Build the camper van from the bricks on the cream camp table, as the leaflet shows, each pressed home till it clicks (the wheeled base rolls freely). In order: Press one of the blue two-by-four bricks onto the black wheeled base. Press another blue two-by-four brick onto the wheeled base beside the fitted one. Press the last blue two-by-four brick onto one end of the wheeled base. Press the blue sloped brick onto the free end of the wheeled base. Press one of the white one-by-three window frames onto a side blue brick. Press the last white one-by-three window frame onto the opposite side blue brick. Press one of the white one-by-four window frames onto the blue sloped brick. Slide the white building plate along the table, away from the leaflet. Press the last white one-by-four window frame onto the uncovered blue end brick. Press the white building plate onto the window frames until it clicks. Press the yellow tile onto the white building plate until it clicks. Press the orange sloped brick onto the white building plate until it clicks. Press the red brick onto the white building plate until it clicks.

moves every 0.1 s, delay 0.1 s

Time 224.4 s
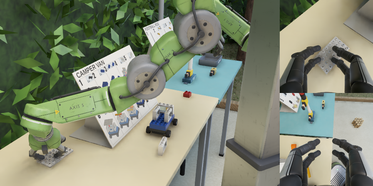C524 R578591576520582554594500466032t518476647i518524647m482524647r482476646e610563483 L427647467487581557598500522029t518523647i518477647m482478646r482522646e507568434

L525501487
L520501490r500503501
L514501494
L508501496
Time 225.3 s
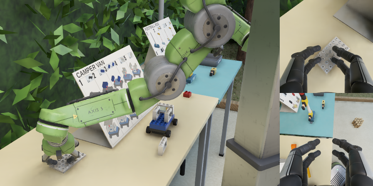C524 R578591576520582554594500466032t518476647i518524647m482524647r482476646e610563483 L438647461487581557598500522029t518523647i518477647m482478646r482522646e517568434

R491501492500495500500t500487500i500513500m500514500r500487500 L502491500
R481502485500491500500t500484500i500517500m500517500r500483500 L500483499501504500500r500501500
R473503479500488500500t500485500i500516500m500516500r500484500 L499477499502508500500t500503500i500497500m500497500r500501499
R466504472499485500500 L496472497503511500500t500509500i500492500m500491500r500506499
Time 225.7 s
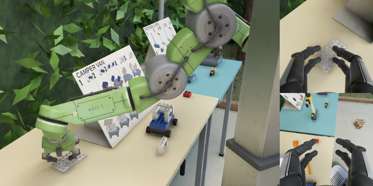C524 R573591573516582555596500473058t518463647i518536647m482537647r482464647e611563482 L438644461488581558598500520029t518523647i518477647m482478646r482526647e517568434

R463504468499483501500 L493472496503513500500t500513500i500487500m500486500r500511500
R463505465499482501500 L488479494503513500500t500512500i500487500m500488500r500511500
R464505464499482501500 L485488493503511500500m500492500
R466505462499482500500 L488494495503508500500i500496500
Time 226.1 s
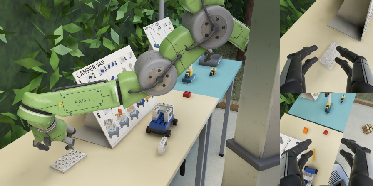C524 R557593560502582557600500497077t518453647i518546647m482547647r482453647e613564478 L435633459498578562600500502053t518535647i518466647m482466647r482534647e510564433

R468505460499482500500 L493497497501505499500
R470505459499482501500 L498498498500502500500
R472506458499482501500
R475506457498482501500 L502499500500500500500
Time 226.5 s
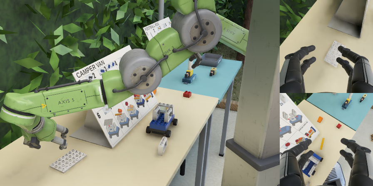C524 R542595543488583555597499523078t518453647i518547647m482547647r482453647e617565476 L431631458504577564600500494060t518538647i518462647m482462647r482538647e502563431

R477507456498482500500
R478509454499482500500
R480510453499482500500
R483512453499482500500
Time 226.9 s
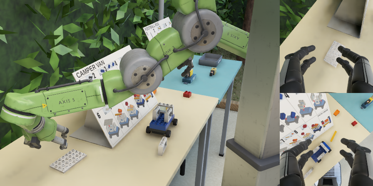C524 R530599523474583549588499548078t518453647i518547647m482547647r482453647e619565476 L431631458504577564600500494060t518538647i518462647m482462647r482538647e502563431

R485516453498482500500
R487520454498482501500
R490523456499482501500
R492528458499481500500
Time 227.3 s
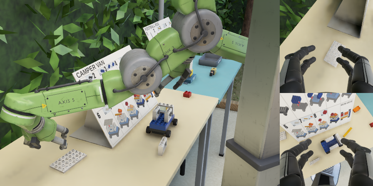C524 R523605503463584539572499569078t518453647i518547647m482547647r482453647e622567477 L431631458504577564600500494060t518538647i518462647m482462647r482538647e502563431

R494533462499481500500
R496539469499482500500
R498542476498483500500
R500539485498485500500
